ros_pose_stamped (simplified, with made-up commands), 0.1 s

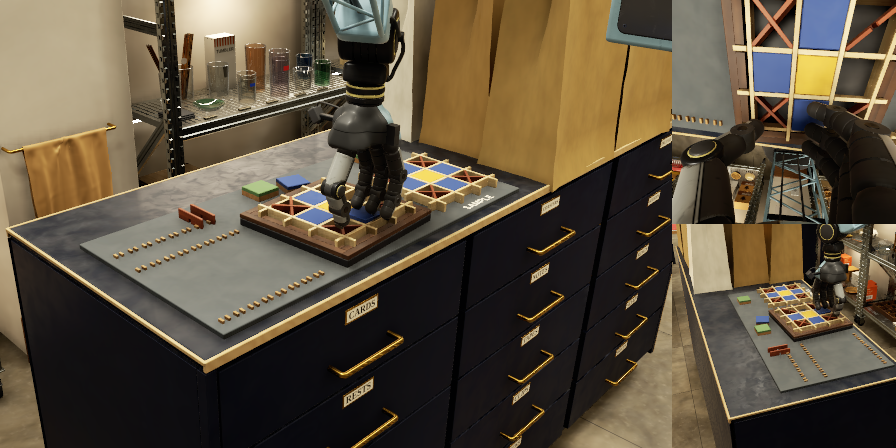R 579 102 73, 0 4 -100, 2 -100 -4, 55, tips 0 -39 175, 30 38 178, 0 39 178, -30 38 178. Base. Camera -117 997 574, 58 -70 -42, -76 -65 2
pose: {position: {x: 0.5795, y: 0.1017, z: 0.0727}, orientation: {x: -1.000, y: -0.012, z: -0.002, w: 0.019}}
gripper: {position: 0.0546}
thumb: {thumb_x: 0.0000, thumb_y: -0.0393, thumb_z: 0.1754}
index: {index_x: 0.0303, index_y: 0.0382, index_z: 0.1779}
middle: {middle_x: 0.0000, middle_y: 0.0386, middle_z: 0.1776}
ring: {ring_x: -0.0303, ring_y: 0.0382, ring_z: 0.1784}
base: {forward: 0.0000, left: 0.0000, turn_left: 0.000}

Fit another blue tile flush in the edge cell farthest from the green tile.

pose: {position: {x: 0.5785, y: 0.1018, z: 0.0635}, orientation: {x: -1.000, y: -0.012, z: 0.000, w: 0.023}}
gripper: {position: 0.0544}
index: {index_x: 0.0303, index_y: 0.0378, index_z: 0.1776}
middle: {middle_x: 0.0000, middle_y: 0.0385, middle_z: 0.1779}
ring: {ring_x: -0.0303, ring_y: 0.0380, ring_z: 0.1785}
